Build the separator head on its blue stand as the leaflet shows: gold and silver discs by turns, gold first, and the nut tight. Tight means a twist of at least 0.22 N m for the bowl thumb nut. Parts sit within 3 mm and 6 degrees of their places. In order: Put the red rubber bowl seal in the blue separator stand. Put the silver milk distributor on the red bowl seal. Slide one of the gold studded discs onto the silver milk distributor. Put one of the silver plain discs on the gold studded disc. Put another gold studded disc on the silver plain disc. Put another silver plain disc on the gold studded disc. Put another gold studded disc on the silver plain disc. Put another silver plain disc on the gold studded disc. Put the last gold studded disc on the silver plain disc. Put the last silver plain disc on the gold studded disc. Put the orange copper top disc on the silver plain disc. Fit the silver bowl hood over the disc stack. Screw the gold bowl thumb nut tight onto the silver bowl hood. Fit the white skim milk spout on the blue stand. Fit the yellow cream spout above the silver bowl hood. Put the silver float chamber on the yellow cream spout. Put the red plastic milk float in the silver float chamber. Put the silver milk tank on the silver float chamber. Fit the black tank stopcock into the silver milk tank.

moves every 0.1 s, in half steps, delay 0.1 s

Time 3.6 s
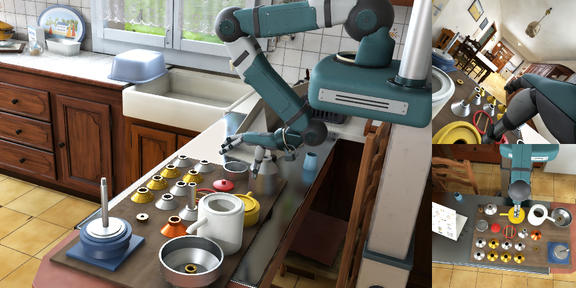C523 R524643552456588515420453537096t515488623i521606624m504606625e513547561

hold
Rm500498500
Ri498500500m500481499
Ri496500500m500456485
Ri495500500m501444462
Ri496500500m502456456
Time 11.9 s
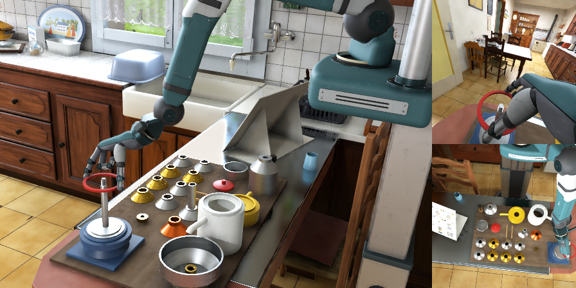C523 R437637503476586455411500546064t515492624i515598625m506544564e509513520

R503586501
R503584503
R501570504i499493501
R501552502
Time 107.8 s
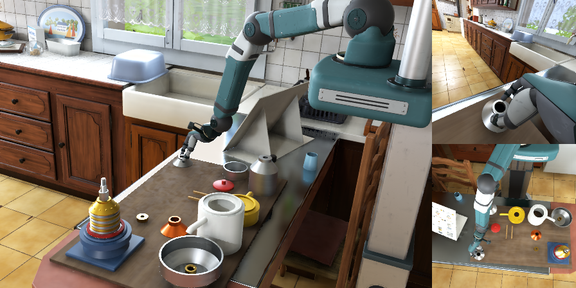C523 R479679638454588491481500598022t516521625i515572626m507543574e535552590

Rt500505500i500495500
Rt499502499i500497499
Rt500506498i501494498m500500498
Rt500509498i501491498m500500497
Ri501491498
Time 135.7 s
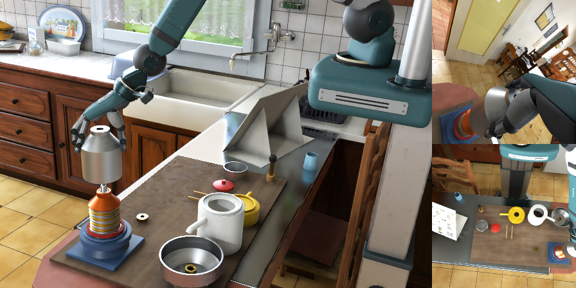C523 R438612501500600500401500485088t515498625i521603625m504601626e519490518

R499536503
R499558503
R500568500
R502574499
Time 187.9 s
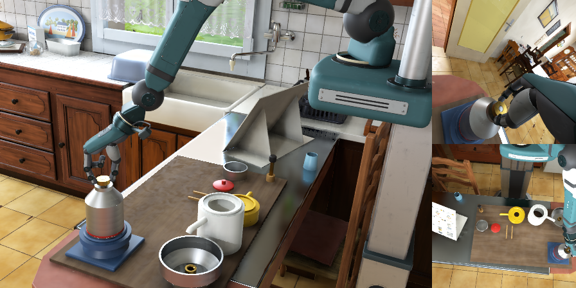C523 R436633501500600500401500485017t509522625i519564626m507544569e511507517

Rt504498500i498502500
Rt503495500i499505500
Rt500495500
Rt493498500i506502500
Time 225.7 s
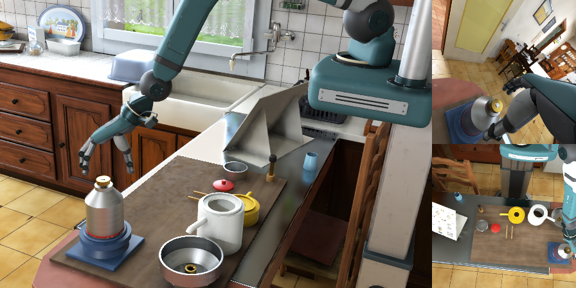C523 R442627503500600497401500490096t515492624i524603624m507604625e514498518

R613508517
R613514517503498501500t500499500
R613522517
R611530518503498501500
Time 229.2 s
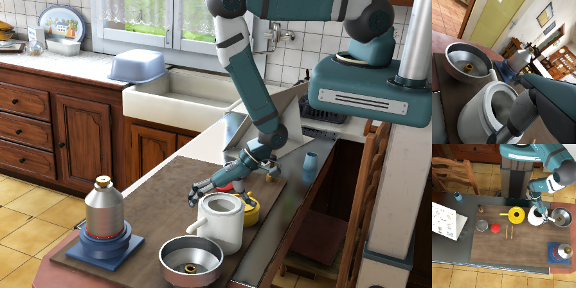C523 R512659514496600499401496486096t515464606i521630607m504630608e507526517

Rt500501501i500499501m500499501
Rt500508508i500488510m500488510
Rt500512510
Rt500512508i500488509m500488509
Rt500509505i500488508m500487508
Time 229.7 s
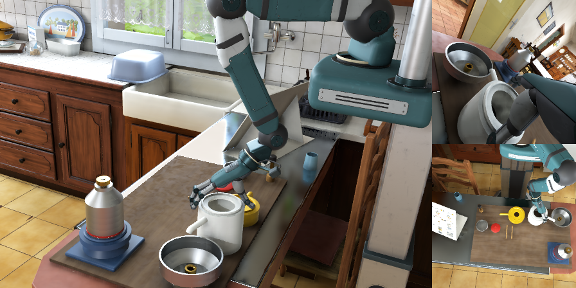C523 R512659514496600499401496486096t515470613i521622614m504622615e507526517

Rt500500501i500489507m500488507
Rt500496496i500499500m500500499
R503502501500500500500t500502500i500498500m500501498
Rt500511504i500497499m500501497
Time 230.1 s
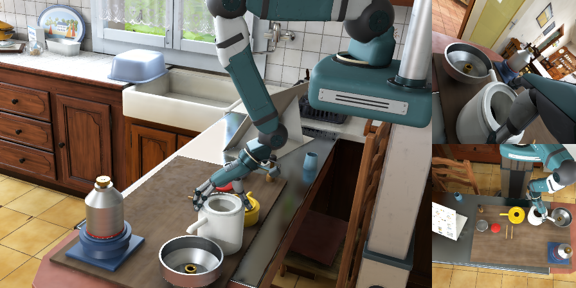C523 R512658514496600499401496486096t515472615i521613620m504613622e507526517

Rt500511505i500493502m500496500
Rt500509504i499488504m500492503
Rt500510504i499487505m500491504
hold
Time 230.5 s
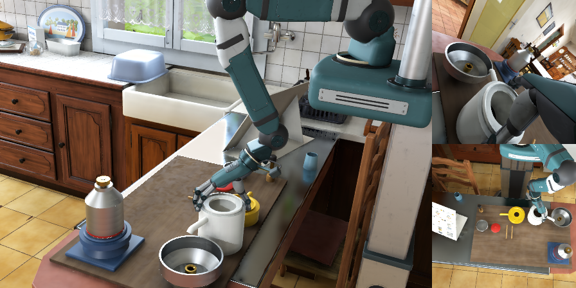C523 R512659514496600499401495486096t515478617i521612619m504614620e507527517

Rt500511504i500488505
hold
hold
hold
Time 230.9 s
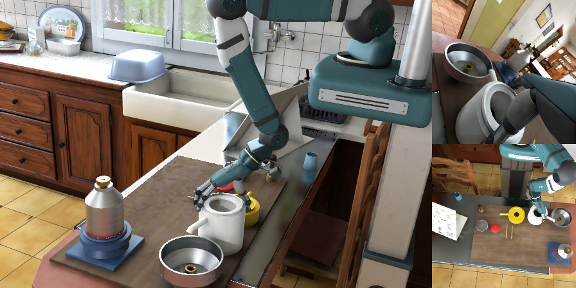C523 R512658514495600499401495486096t516480618i522613620m504613622e507527517

R500494500
R498484501t499508503i499485505m500492502
R494466500
R489452497
R480438496
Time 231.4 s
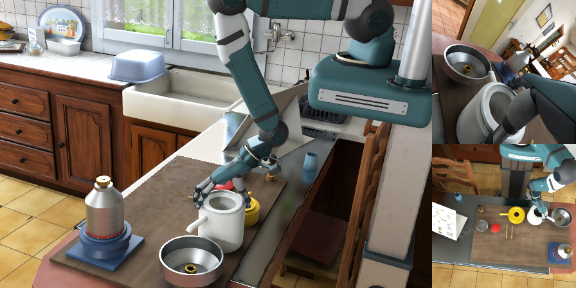C523 R512654514496600499401496486096t516478618i521612621m504612622e508520517

R469432495
R462432494
R458436493t498509502
R455438492
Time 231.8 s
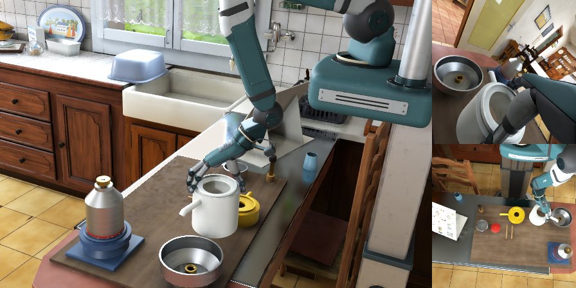C523 R506642513496600499401496486096t516478618i521611621m504612622e511507518

R453440492
R451440491
R449442492500498500500
R447442492
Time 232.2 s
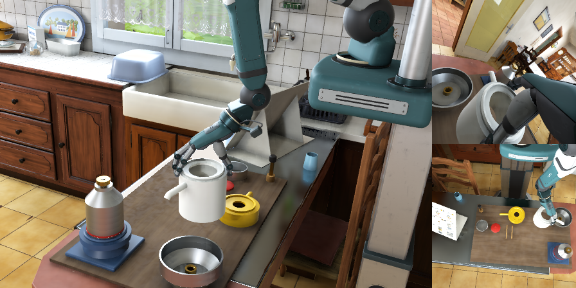C523 R497630511496600499401496486096t516479618i521612621m504612622e518491518

R447444492
R444446491
R444448491t497507502m501493501
R442450490
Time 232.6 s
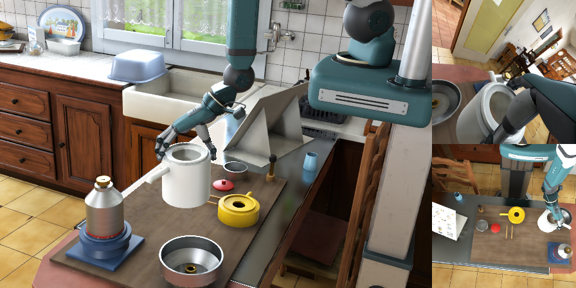C523 R486619509496600499401496485096t516479618i521612621m504612622e525480519

R440452490
R437456489
R436460490
R433466488
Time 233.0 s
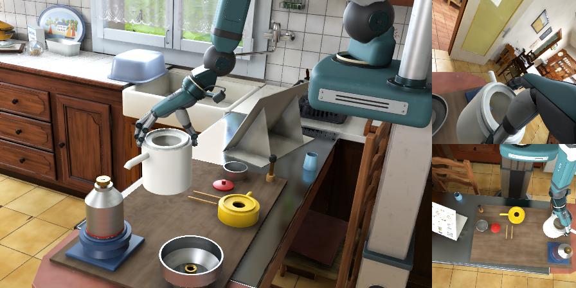C523 R472609507496600499401496485096t515479618i521612621m504612622e531474520

R431468489501500502500
R429474488
R427480488
R427488488
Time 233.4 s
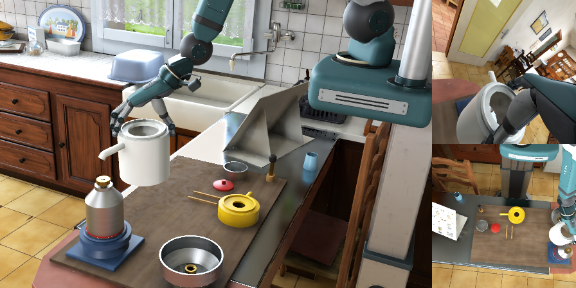C523 R459604505496600499401496485096t515479618i521612621m504612622e530474520

R427494488
R429500488
R433504488501500502500
R449506492t499506502i499485504
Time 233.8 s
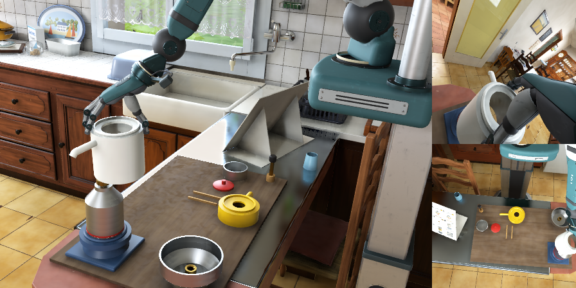C523 R444602502496600499401496485096t515479618i521612621m504612622e525480519

R465506495
R482502497
hold
hold
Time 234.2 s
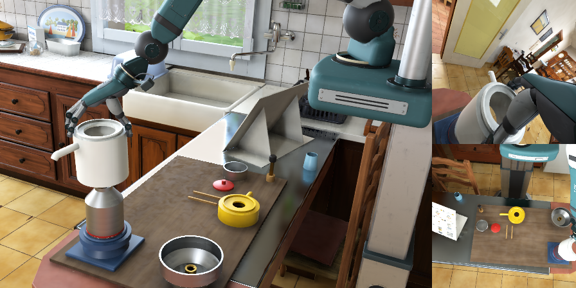C523 R436604501496600499401496485096t515479618i521611621m504612622e522485518

hold
R500500500500500500500
hold
R501502502496504501500
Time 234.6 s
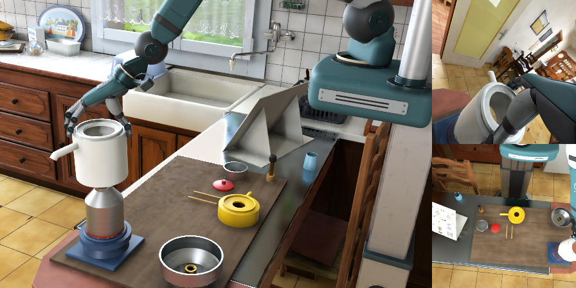C523 R436604501496600499401496485096t515479618i521611621m504612622e522485518

R503508501494508500500
R503524501494508500500
R503540501
R501550502
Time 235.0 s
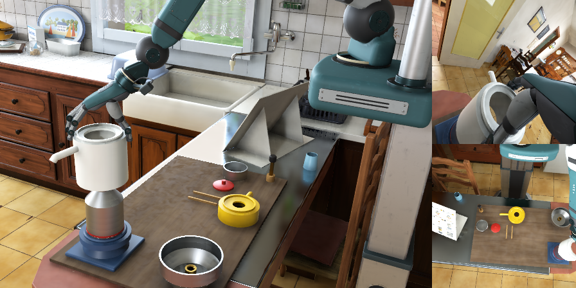C523 R436607501495600496401495489096t515479618i521611621m504612622e521486518

R500552500
R500550500
R500550500
R501550502
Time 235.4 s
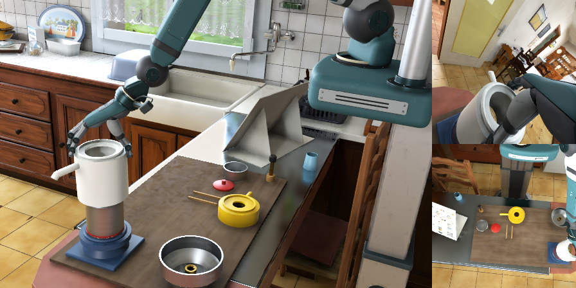C523 R436618501495600496401495489096t515479618i521611621m504612622e517494518

R501550502
R503550501
R502550499t500506502i499484505
R502550499
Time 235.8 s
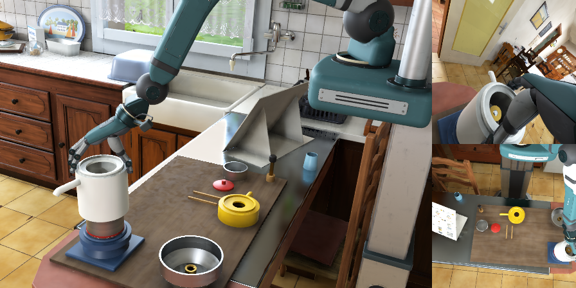C523 R436630501495600496401495489096t515478618i521611621m504612622e512504517

R500550500
R501550502
R500546500
R500536500
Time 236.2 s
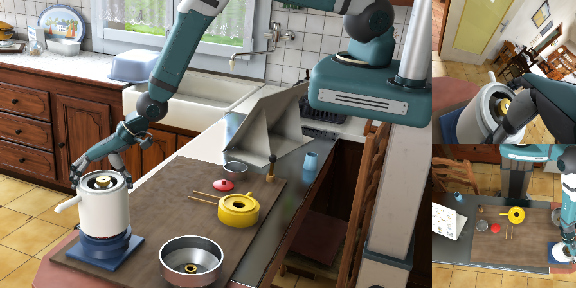C523 R436640501495600496401495489096t516478618i521611621m504612622e510511517

R502524499
R501512502
hold
hold
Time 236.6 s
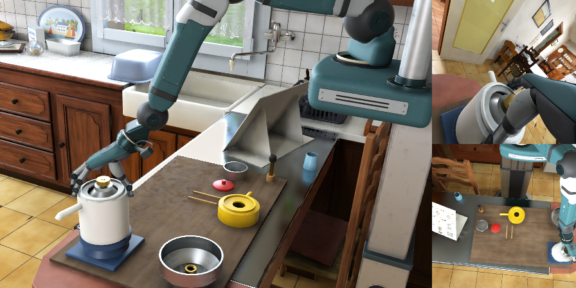C523 R436644501495600496401494489096t516478618i521611621m504612622e509516516

hold
Rt498505501i499488503m501495501
Rt498503500i499491502m501496501
R500500500502498499500t498502500i499493502m501497501
R500500500506494500500t498500499i500494502
R501500497511488501500t499499499
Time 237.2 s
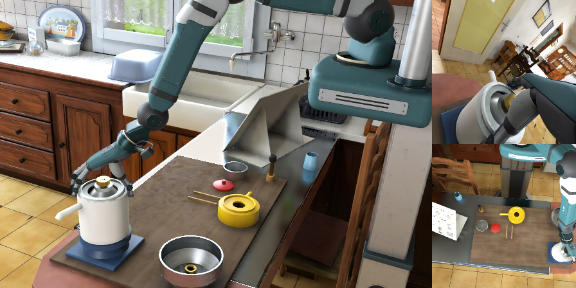C523 R436644501495600497401495488096t516479617i521612620m505613622e509516516

R501500497513482502500i500494502m500497501
R501500497516480503500t499499500i500495502
R501502497516478503500
R501502497516478505500t498500500i500496502m500498500
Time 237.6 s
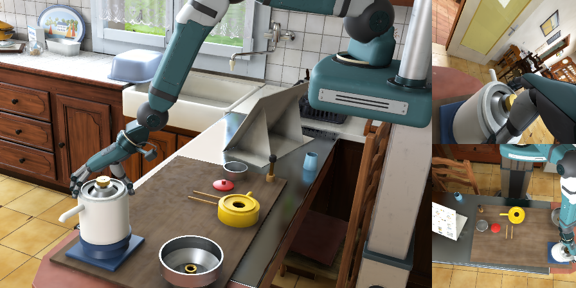C523 R436644501493600505403494476096t516476616i521612620m505612622e509516516

R501502497516478505500m500499500
R501502497516478505500
R501502497516478505500
R501502497517478507500
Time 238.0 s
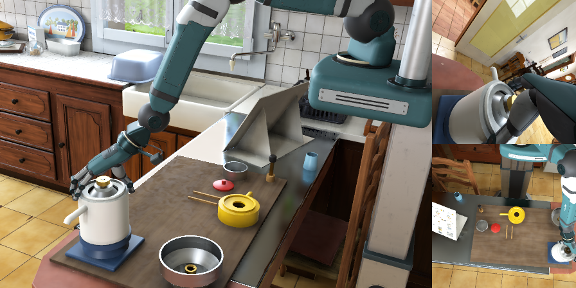C523 R436644501486598517409494459096t516475616i521612621m505612622e509516515

R501504497515480506500
R501504497512486504500
R501504497508490504500
hold
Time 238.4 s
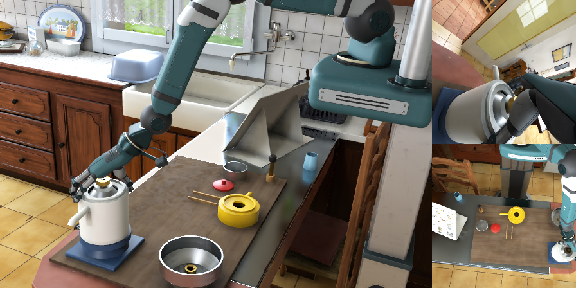C523 R436644501481595523414495449096t516475616i521612621m504612622e509516514

R502502499502498499500
hold
hold
R500498500500500500500
hold
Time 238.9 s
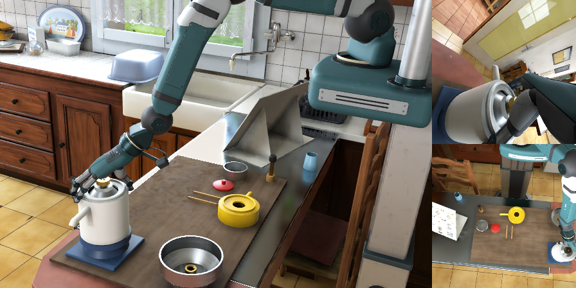C523 R437644501480595524415495448096t516476616i521612621m504612622e509516514

hold
hold
R500498500
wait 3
Rt498501500
R500500500t499500500i500498501m500499500
Rt500499500i500501500m500501500
Rt500497498i500503498m500503498
Rt499496497i500504497m500505497
Rt500492494i500511492m500511492
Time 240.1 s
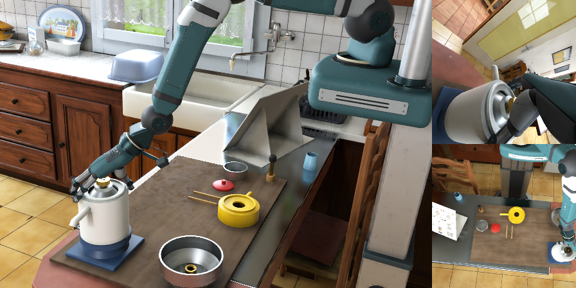C523 R437644501480595523415495448096t515473615i521614620m505614621e509516514

Ri500509493m500509493
Rt501498499i500506495
Rt501502502
hold
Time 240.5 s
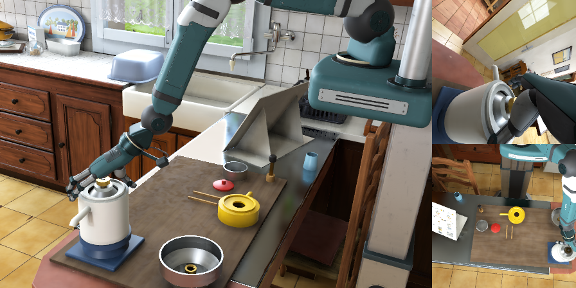C523 R437644501480595524415495448096t515470612i521623612m505624614e509516514

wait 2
R500486500
R500468500
R503440501
R508424504
R526430515
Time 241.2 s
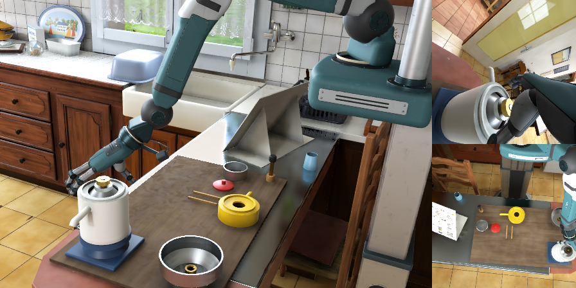C523 R437636501480595523415494448096t515470612i521623612m505624614e512506515

R549452526502502499500
R574482539
R589502546503502501500
R595518553504502501500
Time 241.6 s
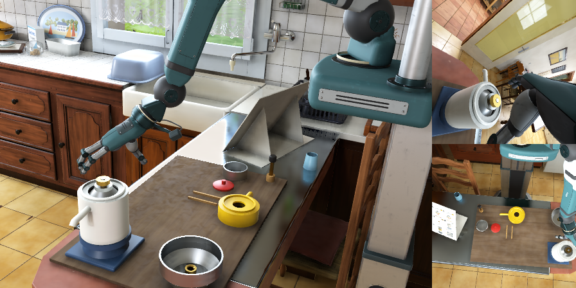C523 R448628507480595525414495449096t515470612i521623612m505624614e515496517

R596528555507502502500
R595534553507500502500
R595536551507502502500
R592538550507502502500
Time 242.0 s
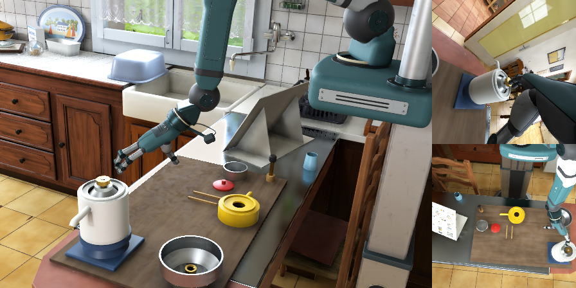C523 R465632516478593528414495449096t515470612i521623612m505624614e515496520

R592540550507502502500
R593542552507504502500
R593542552507506502500
R590546550508506504500
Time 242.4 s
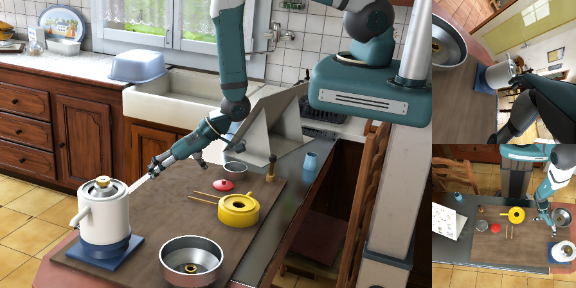C523 R484640526477592533413496451096t515470612i521623612m505624614e511504525

R590548548508506504500
R587552547507508502500
R587556547507510502500
R585560546507510502500
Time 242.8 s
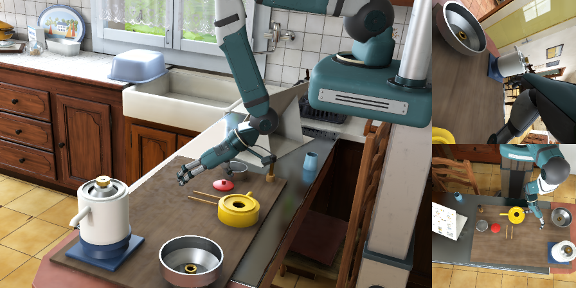C523 R503649535477590538411496455096t515470612i521623612m505624614e507519533

R582564545507512502500
R575566543505514503500
R569564538504516501500
R554552529503514501500
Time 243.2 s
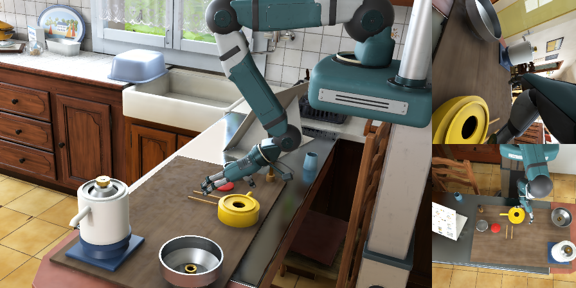C523 R519662544479587544407496462096t515470612i521623612m505624614e508542543

R536536520500510500500
R516520511500506500500
R506508504
hold
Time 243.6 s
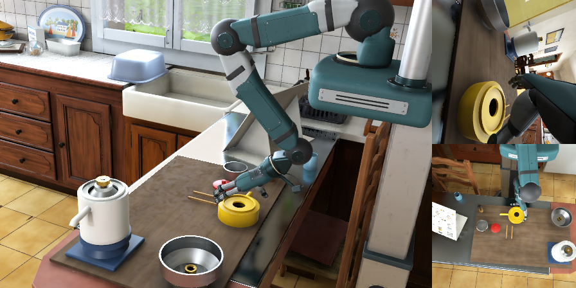C523 R527670548482587546405496469096t515470612i521623612m505624614e511554550

hold
R499516503
R497534505500502500500
R499544504
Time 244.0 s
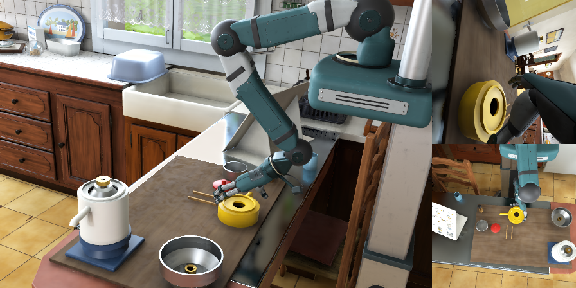C523 R527672549482587546405496470096t515470612i521623612m505624614e511554550

R499540503
R500524500
hold
R500500500
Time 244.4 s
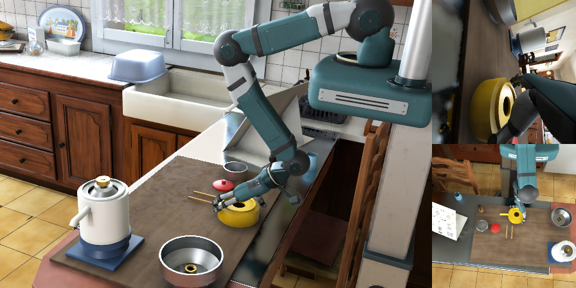C523 R527679549482587546405496470096t515470612i521623612m505624614e513561550

hold
Rt500505503i500495504m500495504
Rt500512507i500489508m500488508
Rt500512507i500489508m500488508
Rt500501502m500488508
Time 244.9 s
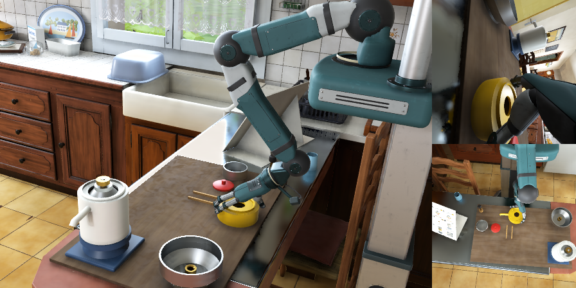C523 R527679549482587546405496470096t515474616i521619617m505617619e513561550

Rt501497498i500497501m500501499
Rt501501500i500495502m500501498
Rt501504501i500497501m500503496
Rt501508503i500495502m500497501
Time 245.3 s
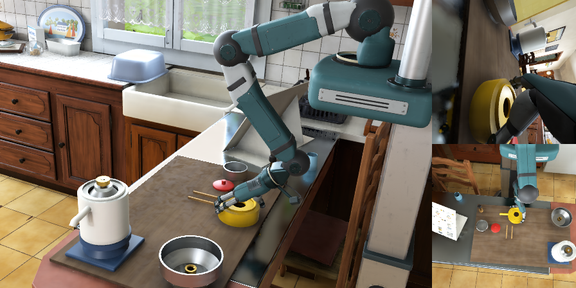C523 R527679549482587546405496470096t515474615i521616618m504615620e513560550

hold
Ri500495502
Rt501504502i500494503m500497501
Rt500505502i500494503m500497501
Rt500505502i501493503m500496501
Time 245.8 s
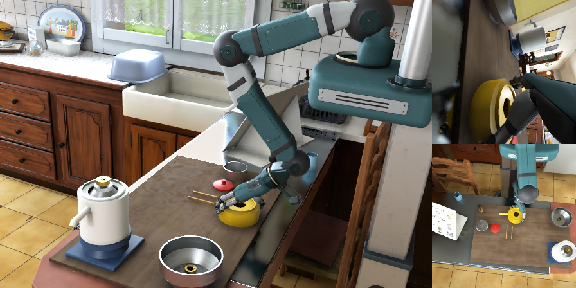C523 R527679549482587546405496470096t515479617i521614619m504613621e513560550

Rt501506502i501492503
Rt501507503i501491504m500496502
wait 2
Rt501506502i500492503m500496501
Rt501504501i500493502m500497500
R499502503497504499500t502503501i500494502
R497502503493506498500i500495502
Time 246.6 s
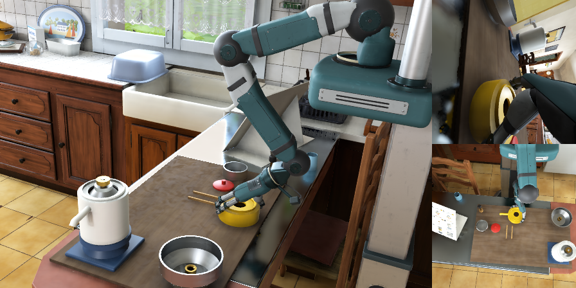C523 R527679549482587546405496470096t514480618i521614619m504612622e513560550

R497500503488512496500t501502501
R497500503484516495500t501501500i500496502
R497500503482520496500
R499500503480522498500m500498501
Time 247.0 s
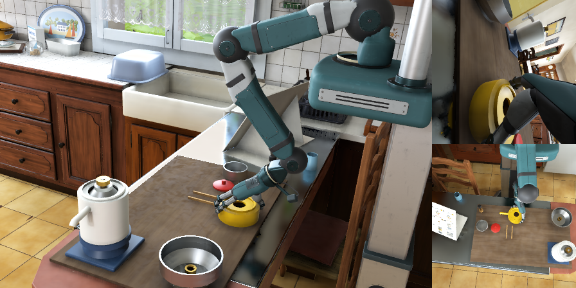C523 R526679549488591539402496479096t515479618i521614619m504612622e512557551

R499500503480522498500
R499498503482522497500i499496502
R497498503483522499500
R499498503481522500500t499501500
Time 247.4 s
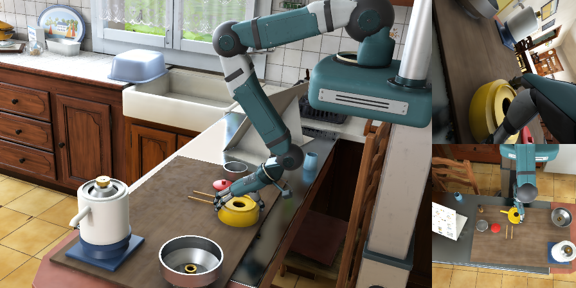C523 R526679549494595529400496493096t516479618i522614619m504613622e512555553

R501498502481524500500
R501498502482524502500m501497501
R499498503484522501500t499500500
R499500503485520501500
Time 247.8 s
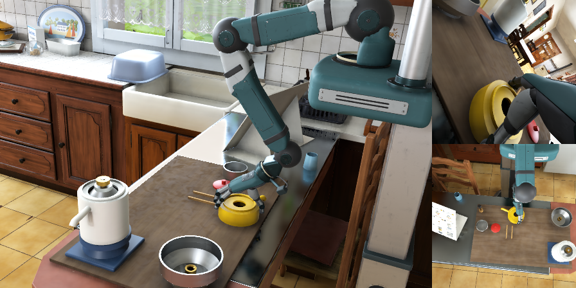C523 R526679549497598517401495510096t515480618i521614620m504613622e512553555

R501500502488516502500
R500500500492512503500
hold
R500500500
